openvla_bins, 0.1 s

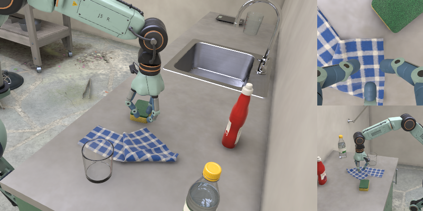R -42 26 789, -11 82 56, 99 4 13, 31, tips 0 -24 147, 21 12 146, -20 12 146. Camera 1469, 11 -82 -56

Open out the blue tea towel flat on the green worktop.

128 128 128 128 128 128 57 128 128 128 128 128 128 128 128 128
